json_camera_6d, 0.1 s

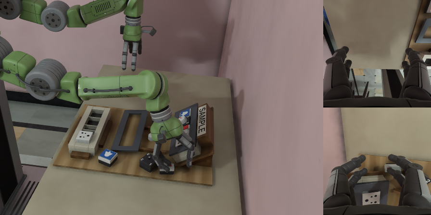R 49 165 1068, 31 90 31, -94 25 22, 51, tips 19 -34 147, 18 34 146, -18 33 146, -18 -34 147. L -118 -197 1439, -7 82 56, -11 56 -82, 126, tips 18 74 147, 18 -74 147, -18 -74 147, -18 74 147. Base. Camera 805, 6 -82 -56
{"right": {"position": [0.049, 0.165, 1.068], "rotation": [-0.116, 0.362, -0.925, -0.944, 0.248, 0.216], "gripper": 0.051, "thumb": [0.019, -0.034, 0.147], "index": [0.018, 0.034, 0.146], "middle": [-0.018, 0.033, 0.146], "ring": [-0.018, -0.034, 0.147]}, "left": {"position": [-0.118, -0.197, 1.439], "rotation": [0.991, 0.118, -0.056, -0.113, 0.555, -0.824], "gripper": 0.126, "thumb": [0.018, 0.074, 0.147], "index": [0.018, -0.074, 0.147], "middle": [-0.018, -0.074, 0.147], "ring": [-0.018, 0.074, 0.147]}, "base": [0.000, 0.000, 0.000]}

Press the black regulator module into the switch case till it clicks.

{"right": {"position": [0.043, 0.166, 1.070], "rotation": [-0.118, 0.360, -0.925, -0.946, 0.243, 0.215], "gripper": 0.051, "thumb": [0.019, -0.033, 0.147], "index": [0.018, 0.034, 0.146], "middle": [-0.018, 0.039, 0.147], "ring": [-0.018, -0.034, 0.147]}, "left": {"position": [-0.118, -0.197, 1.439], "rotation": [0.991, 0.118, -0.056, -0.113, 0.557, -0.823], "gripper": 0.126, "thumb": [0.018, 0.074, 0.147], "index": [0.018, -0.074, 0.147], "middle": [-0.018, -0.074, 0.147], "ring": [-0.018, 0.074, 0.147]}, "base": [0.000, 0.000, 0.000]}
